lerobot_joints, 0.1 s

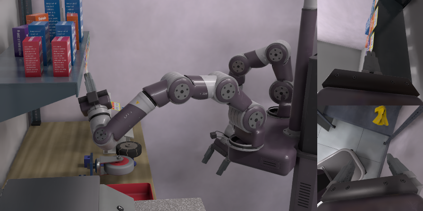R joints -10 13 88 87 145 37 -25, 309 -66 653, 31 41 -86, 91 -39 14, 94. L joints 56 45 27 55 -53 -113 82, 485 528 1167, 63 -39 68, 71 65 -28, 0. Torso joints 606. Base. Camera -482 1559 1542, 53 -79 -32, -83 -56 1
{"right_j1.pos": -9.8, "right_j2.pos": 13.4, "right_j3.pos": 87.7, "right_j4.pos": 86.9, "right_j5.pos": 144.6, "right_j6.pos": 37.0, "right_j7.pos": -25.4, "right_grip.pos": 100, "left_j1.pos": 56.2, "left_j2.pos": 45.5, "left_j3.pos": 26.9, "left_j4.pos": 55.1, "left_j5.pos": -53.2, "left_j6.pos": -113.2, "left_j7.pos": 81.9, "left_grip.pos": 0, "t1.pos": 605.8, "forward.pos": 0.0, "left.pos": 0.0, "turn_left.pos": 0.0}

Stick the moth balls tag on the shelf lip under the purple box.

{"right_j1.pos": -9.8, "right_j2.pos": 13.4, "right_j3.pos": 87.7, "right_j4.pos": 86.9, "right_j5.pos": 144.5, "right_j6.pos": 37.0, "right_j7.pos": -25.4, "right_grip.pos": 100, "left_j1.pos": 56.2, "left_j2.pos": 46.7, "left_j3.pos": 26.0, "left_j4.pos": 53.9, "left_j5.pos": -52.9, "left_j6.pos": -112.5, "left_j7.pos": 82.7, "left_grip.pos": 0, "t1.pos": 605.8, "forward.pos": -0.1, "left.pos": 0.0, "turn_left.pos": 0.0}
